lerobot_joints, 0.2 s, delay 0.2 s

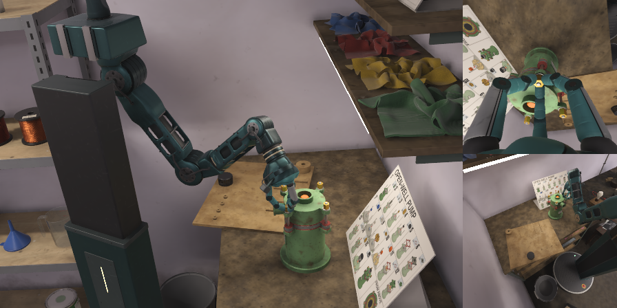R joints 79 25 107 -25 -94 -144, 135 -472 238, 6 -12 -99, 54 84 -6, 9, tips 0 -14 151, 10 6 151, -11 6 152. Torso joints 814. Base. Camera -928 -946 1041, 75 46 -47, 48 -87 -8
{"j1.pos": 78.6, "j2.pos": 24.8, "j3.pos": 107.0, "j4.pos": -24.6, "j5.pos": -93.5, "j6.pos": -143.8, "grip.pos": 6, "thumb_x.pos": 0.0, "thumb_y.pos": -14.5, "thumb_z.pos": 150.9, "index_x.pos": 10.2, "index_y.pos": 5.9, "index_z.pos": 151.2, "middle_x.pos": -10.6, "middle_y.pos": 6.1, "middle_z.pos": 151.7, "t1.pos": 814.2, "forward.pos": 0.0, "left.pos": 0.0, "turn_left.pos": 0.0}

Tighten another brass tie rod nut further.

{"j1.pos": 77.7, "j2.pos": 25.4, "j3.pos": 106.0, "j4.pos": -28.6, "j5.pos": -95.1, "j6.pos": -138.7, "grip.pos": 25, "thumb_x.pos": 0.0, "thumb_y.pos": 16.7, "thumb_z.pos": 128.6, "index_x.pos": -26.8, "index_y.pos": -16.1, "index_z.pos": 113.4, "middle_x.pos": 27.3, "middle_y.pos": -15.8, "middle_z.pos": 112.9, "t1.pos": 814.3, "forward.pos": -0.1, "left.pos": 0.0, "turn_left.pos": 0.0}
